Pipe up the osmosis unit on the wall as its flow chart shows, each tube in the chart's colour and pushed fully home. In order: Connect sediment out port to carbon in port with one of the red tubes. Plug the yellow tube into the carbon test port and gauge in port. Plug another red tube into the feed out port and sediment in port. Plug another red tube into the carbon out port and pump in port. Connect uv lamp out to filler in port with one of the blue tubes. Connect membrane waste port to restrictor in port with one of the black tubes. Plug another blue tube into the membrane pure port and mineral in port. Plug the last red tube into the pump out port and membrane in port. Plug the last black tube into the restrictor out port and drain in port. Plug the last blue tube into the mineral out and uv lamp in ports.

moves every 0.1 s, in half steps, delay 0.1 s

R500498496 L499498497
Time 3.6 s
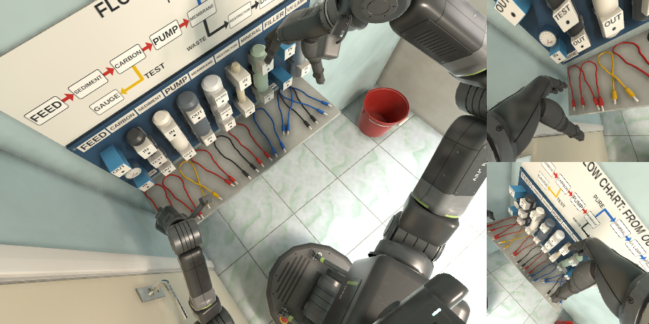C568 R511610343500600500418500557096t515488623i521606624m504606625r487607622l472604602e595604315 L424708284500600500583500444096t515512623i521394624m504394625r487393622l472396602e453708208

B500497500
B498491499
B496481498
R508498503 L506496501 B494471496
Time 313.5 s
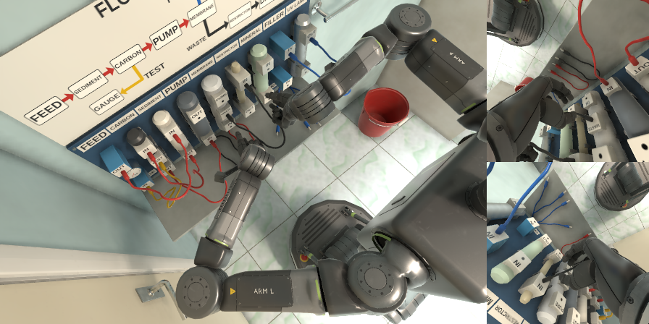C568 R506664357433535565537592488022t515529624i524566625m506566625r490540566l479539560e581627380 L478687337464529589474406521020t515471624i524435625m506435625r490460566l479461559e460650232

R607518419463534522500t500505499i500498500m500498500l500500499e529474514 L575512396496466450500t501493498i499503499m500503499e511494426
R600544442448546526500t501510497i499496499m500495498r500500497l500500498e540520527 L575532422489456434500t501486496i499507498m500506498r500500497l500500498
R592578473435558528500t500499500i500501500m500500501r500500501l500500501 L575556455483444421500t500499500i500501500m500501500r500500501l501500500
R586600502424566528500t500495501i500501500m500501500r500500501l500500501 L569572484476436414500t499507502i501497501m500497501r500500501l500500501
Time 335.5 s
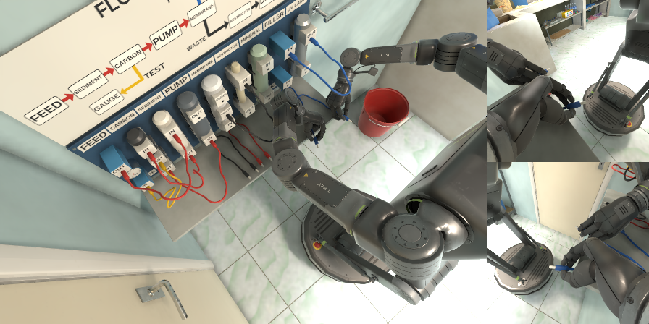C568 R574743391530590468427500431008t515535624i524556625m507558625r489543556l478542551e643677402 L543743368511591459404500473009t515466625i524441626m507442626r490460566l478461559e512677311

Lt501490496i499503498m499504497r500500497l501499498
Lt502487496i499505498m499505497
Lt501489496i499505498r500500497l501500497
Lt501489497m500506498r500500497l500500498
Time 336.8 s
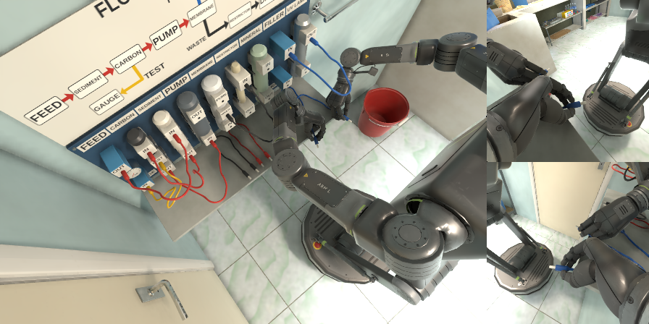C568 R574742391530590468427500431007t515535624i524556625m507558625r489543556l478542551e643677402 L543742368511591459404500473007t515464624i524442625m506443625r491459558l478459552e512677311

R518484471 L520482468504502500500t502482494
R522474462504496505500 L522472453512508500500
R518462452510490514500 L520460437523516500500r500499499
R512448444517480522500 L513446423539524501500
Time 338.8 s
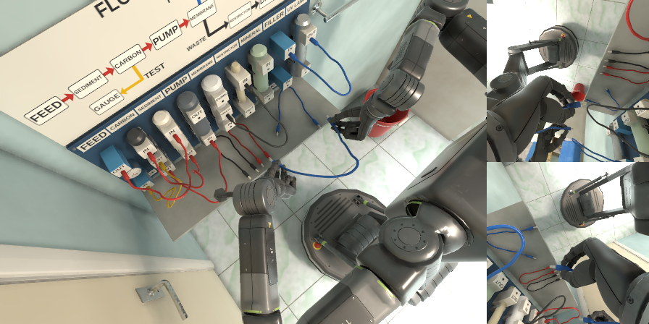C568 R544677347420555523553584486007t515535624i523556625m506557625r489543556l478542551e607633400 L499672313526535590484410540006t515464624i524442625m506443626r490458556l478459551e497637204

R444454522535456493500 L446468542527522536500
R442468544525470494500 L453484565524512527500
R439482563512484496500 L458498582518504516500
R438492577 L459508592516500508500
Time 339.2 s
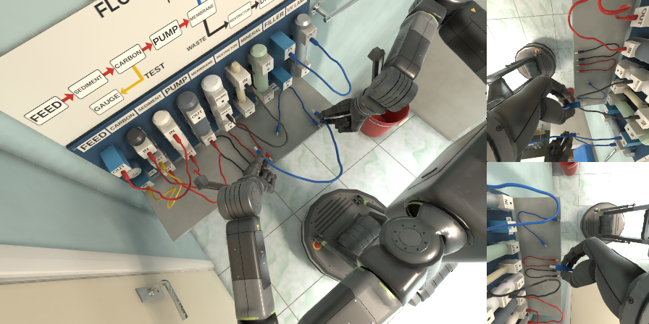C568 R535669349417555513556581517007t515535624i523556625m506557625r489543556l478542551e604626398 L490666319532527591507404526006t515464624i524442625m506443626r490458556l478459551e495639207

R438498584 L458510597516498505500e458534575
R439498587 L457510596514496504500e463532574
R440498585501500503500 L457506591511496505500
R447498578 L459506581508498503500
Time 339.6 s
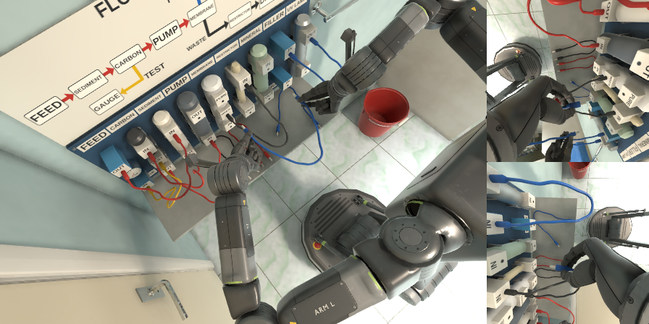C568 R521668367417555511556580520007t515535624i523556625m506557625r489543556l478542551e606628399 L481668339530518594512402515006t515464624i524442625m506443626r490458556l478459551e485647225

R452498569 L462502568505498503500
R460496557 L467500553
R471496543 L478498536
R483496527 L487498520
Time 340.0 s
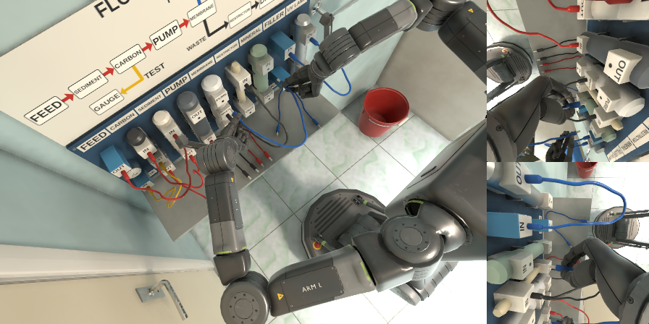C568 R511668379417555511556580520007t515535624i523556625m506557625r489543556l478542551e605629399 L473669352530515594513402512006t515464624i524442625m506443626r490458556l478459551e482651236

R494496513
L502496501
hold
hold
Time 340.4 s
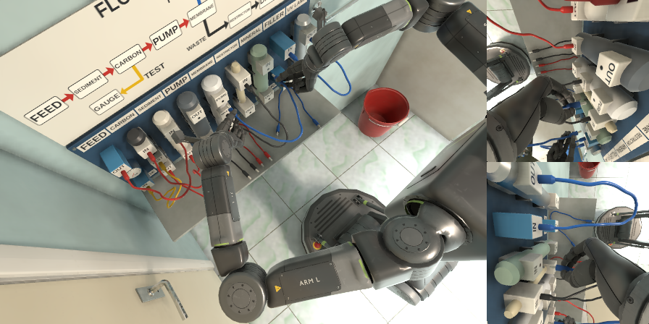C568 R509668382417555511556581520007t515535624i523556625m506557625r489543556l478542551e604630399 L472669354529516594513402512006t515464624i524442625m506443626r490458556l478459551e482651237

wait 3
R504498500 L504496500
R506498501 L506496501
hold
R506498501
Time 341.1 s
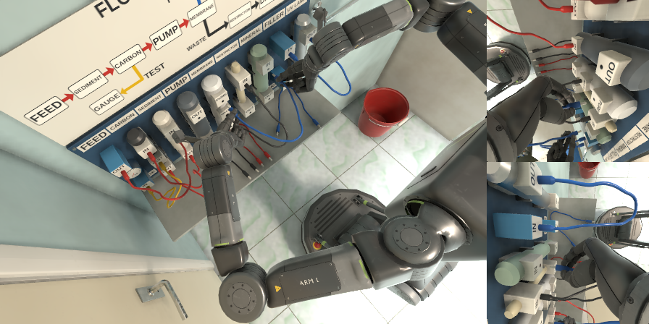C568 R510668382417554512556581520007t515535624i523556625m506557625r489543556l478542551e605630399 L472669354529516594513402512006t515464624i524442625m506443626r490458556l478459551e482651238

hold
hold
hold
Rt499515495m500493497
hold
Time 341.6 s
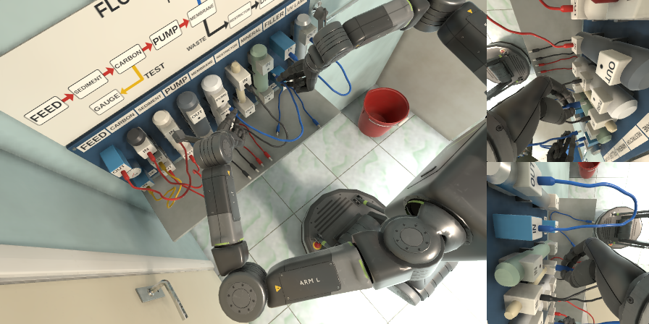C568 R510668382417554512556581520007t515535624i523556625m506557625r489543556l478542551e605630399 L472669354529515594513402512006t515464624i524442625m506443626r490458556l478459551e481651238

hold
hold
hold
hold
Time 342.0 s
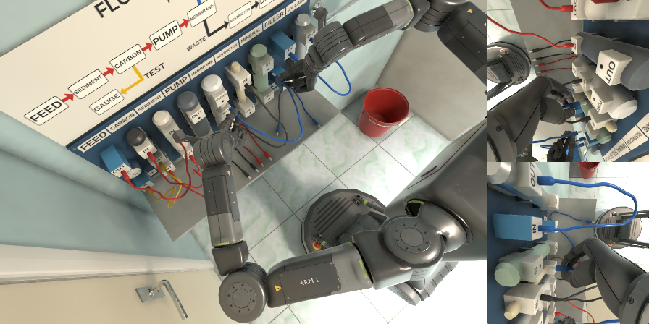C568 R510668382417554512556581520007t513535624i523556625m506558625r489543556l478542551e605630399 L472669354529515594513402512006t515464624i524442625m506443626r490458556l478459551e481651238

hold
Rt502516495
hold
hold
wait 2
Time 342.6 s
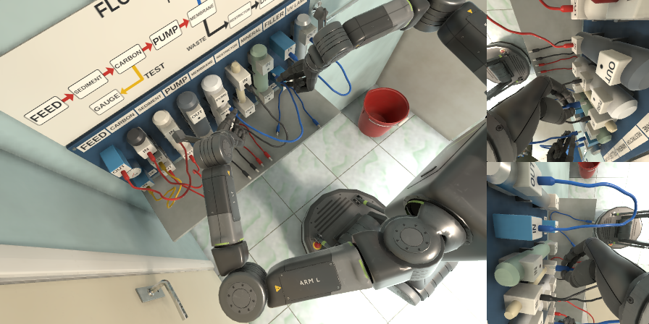C568 R510668382417554512556581520007t514535624i523556625m506558625r489543556l478542551e605630399 L472669354529516594513402512006t515464624i524442625m506443626r490458556l478459551e481651238

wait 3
R502498501t502519493i498489496m500491495 L501498503499500497500t502479492i498511496m500511495r500499500
R500498504 L500498504499500494500
R496498510502502501500t502520493 L496496510496500491500
R493498515 L494496513496498491500t503478491
R492498516501502503500 L490496515497498493500i497511496
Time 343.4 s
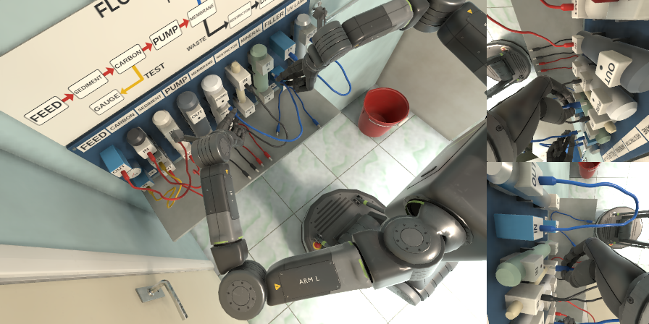C568 R509668383417554512556581520007t514535624i523556625m507558625r489543556l478542551e604630399 L471668355530516594509401514006t515463624i525442625m507442626r490457556l478459551e481652240

R491498518 L490498515498498496500
R492496516 L490498515
R492496514 L493498515
R494496510 L495496511
